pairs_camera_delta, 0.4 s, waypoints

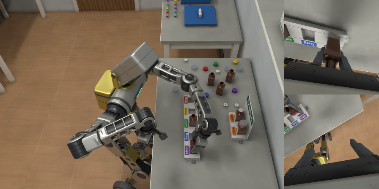R 29 222 1310, 8 64 76, -38 73 -57, 110. L 279 271 1553, -24 60 76, -9 77 -64, 40. Base. Camera 1469, -8 -64 -76

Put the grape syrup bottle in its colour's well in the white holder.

R: position x=+0 y=+0 z=+0 | L: position x=+1 y=+5 z=+5 grip=-10 | base forward=+0 left=+0 turn_left=+0.0
